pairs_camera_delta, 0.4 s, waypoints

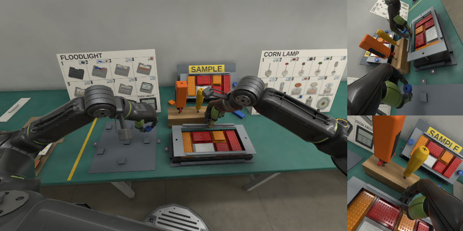R 146 34 550, -17 82 55, -6 -57 82, 2, tips 14 38 124, 24 55 125, 6 56 125, -10 43 56, -22 42 51. L -100 48 518, -8 58 81, -84 40 -37, 9, tips 16 -31 124, 16 -64 125, 6 -45 63, -10 -43 56, -22 -41 51. Base. Head 12 48. Camera 509, 0 -67 -75

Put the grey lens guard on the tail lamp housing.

R: position x=-1 y=+3 z=+2 rotation rx=-3.0 ry=+3.3 rz=-0.9 grip=-2 thumb thumb_x=+1 thumb_y=+25 thumb_z=-11 index index_x=-2 index_y=-7 index_z=-2 middle middle_x=-1 middle_y=-10 middle_z=-5 ring ring_x=+0 ring_y=-1 ring_z=+0 little little_x=+1 little_y=+0 little_z=+1 | L: position x=+0 y=+0 z=+0 grip=-9 thumb thumb_x=+2 thumb_y=-20 thumb_z=-7 index index_x=+3 index_y=+21 index_z=-8 middle middle_x=+0 middle_y=+0 middle_z=+0 ring ring_x=+0 ring_y=+0 ring_z=+0 little little_x=+1 little_y=+1 little_z=+1 | base forward=+0 left=+0 turn_left=+0.0
